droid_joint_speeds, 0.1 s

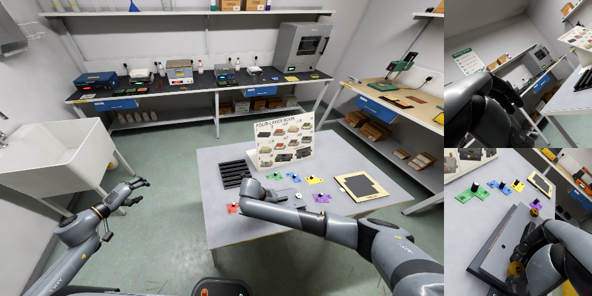R joints 33 39 -74 101 23 -105 147, 470 -186 57, 1 0 -100, 23 -97 0, 18, tips 17 28 123, 25 62 124, 6 63 124, -14 43 56. L joints -35 42 2 102 -33 29 65, 438 362 172, 58 -27 -77, -69 32 -64, 46, tips 17 -15 123, 26 -78 125, 6 -78 125, -13 -40 67. Torso joints 843. Base. Head 3 45. Camera 132 5 751, 71 3 -70, 5 -100 0

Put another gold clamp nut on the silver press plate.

[0.09, 0.42, -0.39, 0.37, -0.40, 0.61, -0.74, 0.82, -0.004, -0.050, 0.011, 0.000, 0.030, 0.005, 0.000, 0.025, 0.005, 0.000, 0.000, 0.000, 0.00, 0.00, 0.00, 0.00, 0.00, 0.00, 0.00, 0.52, 0.000, 0.000, 0.000, 0.000, 0.000, 0.000, 0.000, 0.000, 0.000, 0.000, 0.000, 0.000, 0.000, 0.000, 0.000, 0.00, 0.00, 0.00]
